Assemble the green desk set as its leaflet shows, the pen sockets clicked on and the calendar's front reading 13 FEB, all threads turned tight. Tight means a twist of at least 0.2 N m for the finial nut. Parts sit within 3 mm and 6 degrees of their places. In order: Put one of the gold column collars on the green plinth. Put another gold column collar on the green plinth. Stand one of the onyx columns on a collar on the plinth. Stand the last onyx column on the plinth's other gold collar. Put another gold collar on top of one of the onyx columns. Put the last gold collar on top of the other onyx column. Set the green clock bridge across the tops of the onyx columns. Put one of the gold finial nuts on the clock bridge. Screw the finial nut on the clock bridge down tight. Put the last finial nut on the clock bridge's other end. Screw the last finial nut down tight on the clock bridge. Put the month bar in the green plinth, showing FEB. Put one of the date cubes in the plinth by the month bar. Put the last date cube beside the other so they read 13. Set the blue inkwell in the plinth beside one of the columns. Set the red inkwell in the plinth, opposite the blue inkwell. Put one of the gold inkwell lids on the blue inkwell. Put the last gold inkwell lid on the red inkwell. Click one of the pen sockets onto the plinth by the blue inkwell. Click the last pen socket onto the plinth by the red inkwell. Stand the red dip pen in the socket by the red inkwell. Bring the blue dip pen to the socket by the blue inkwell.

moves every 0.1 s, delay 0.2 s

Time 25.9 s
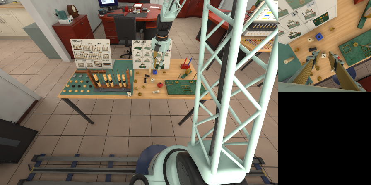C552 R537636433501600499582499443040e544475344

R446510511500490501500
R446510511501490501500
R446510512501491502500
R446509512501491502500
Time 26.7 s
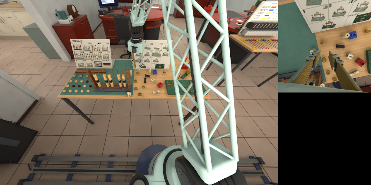C552 R494643442502600499594498466040e522486352

R477504505501496502500
R489502503
hold
R501500500500500501500
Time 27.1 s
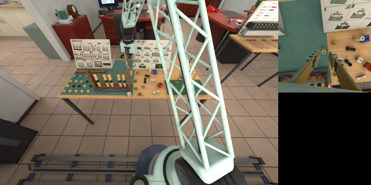C552 R481646445501600500597499474040e513491355

hold
R500500500
R500501500
R500509500
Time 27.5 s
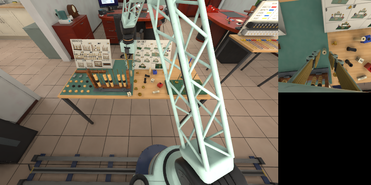C552 R480646445500600500597500474040e513491355

R500518499
R499525500
R499524500
R500519500
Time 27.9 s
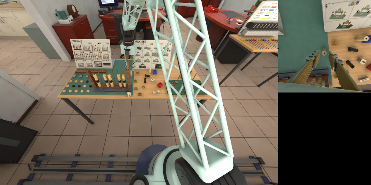C552 R480652445500600500597500474040e512494358

R500511500
R500505500
hold
hold
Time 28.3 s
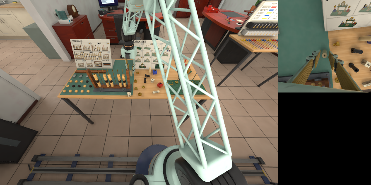C552 R480658445500600500597500474040e511497360

R500500500500500500473
hold
hold
hold
hold
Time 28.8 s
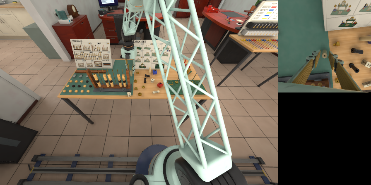C552 R480658445500600500597500474031e511497360

hold
hold
hold
R501490500
R504481499
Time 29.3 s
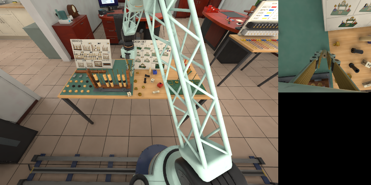C552 R480658445500600500597500474021e511497360

R516474495
R530476492
R543478488
R549481487
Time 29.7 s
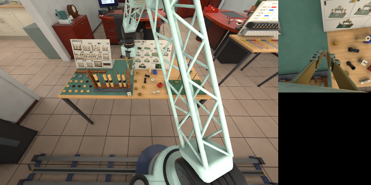C552 R483652444500600500597500474021e514493357

R553483486
R554484485
R554485485
R554486486
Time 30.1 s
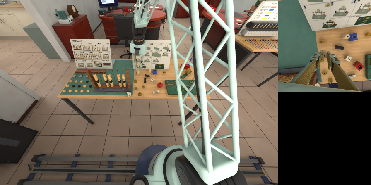C552 R503644438499600501597501474021e526482350

R554486486
R554485485
R554485485
R554485485
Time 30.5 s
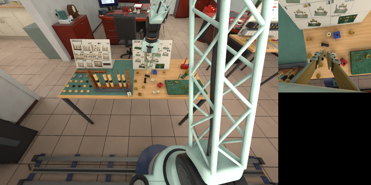C552 R529637431499600501597502474021e543473342

R554485486
R555486486
R555486485
R554486485
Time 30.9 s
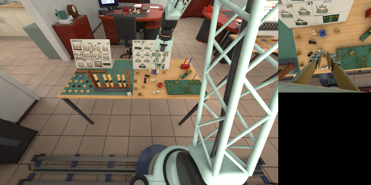C552 R552630425499600501597502474021e555467334

R554485486
R554485486
R553486486
R548487487
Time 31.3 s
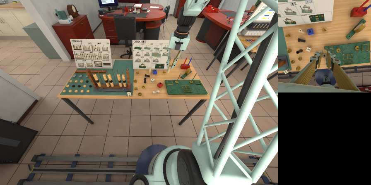C552 R572625419498600501597502474021e563464329

R537490490
R524494494
R512498498
R504499500
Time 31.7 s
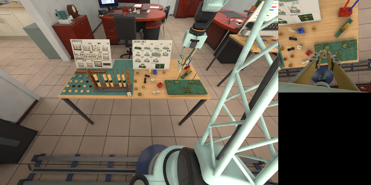C552 R591619414498600501597502474021e572461323

hold
hold
R499505500
R499510500
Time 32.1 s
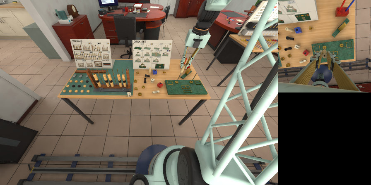C552 R595619413500600500597500474021e573461323

R499511500
R500509500
R500511500501500500500
R500515500
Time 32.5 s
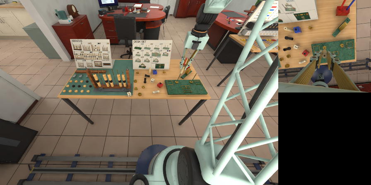C552 R594622413500600499597500474021e573462324

R500522500
R500529500
R500535500
R500534500
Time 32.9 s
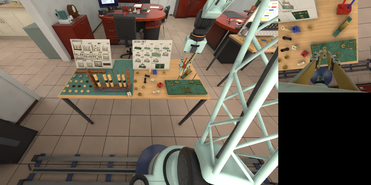C552 R595630413500600500597500474021e575466330

R500532500
R500529500
R500521500
R500513500
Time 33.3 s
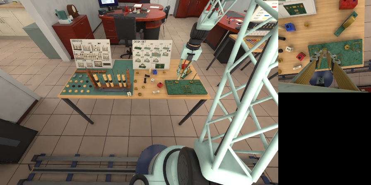C552 R594643413500600500597500474021e576471336

R500505500
hold
hold
hold
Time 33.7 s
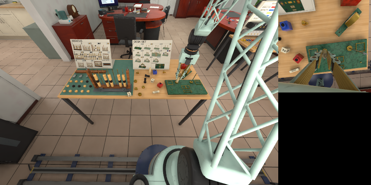C552 R594650413500600500597500474021e577473340

hold
R500500500500500500515
hold
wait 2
R500494500
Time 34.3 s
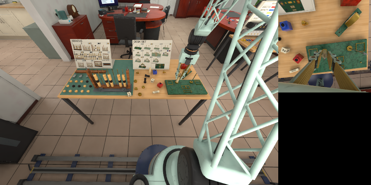C552 R594650413500600500597500474037e577473340

R500482500
R500469500
R500461500
R497463502499499500500
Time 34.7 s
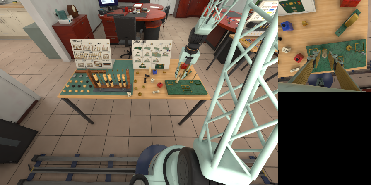C552 R594647413500600500597500474036e576472338

R491473506
R480486514499497500500
R467495523499496500500
R458501529500495500497
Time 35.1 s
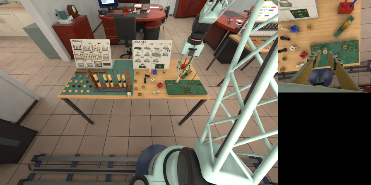C552 R593632414500600501597500475036e573466330

R454506532500495501500
R454508532500495501500
R454510533501495501500
R453510532501494501500
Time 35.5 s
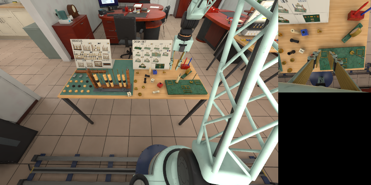C552 R577631425501600500598499482033e565469337

R453509532501494501500
R454510532501495501500
R454510532502495502500
R455513532502495502500
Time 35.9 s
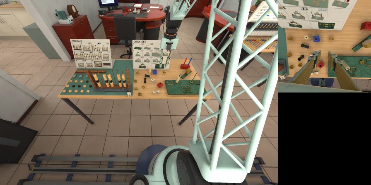C552 R554635441501600498600498491033e552479350

R458516530502495501500
R466519524502495501500
R478519515
R490515507502498502500
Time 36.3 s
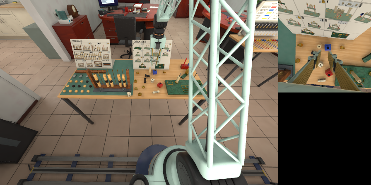C552 R536641454501600499600499498033e543489360

hold
hold
R501499500
hold
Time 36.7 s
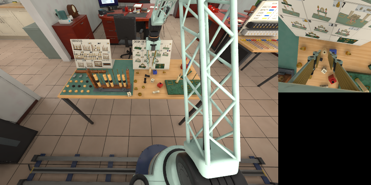C552 R532646456501600499600499501033e541492362

hold
hold
hold
hold
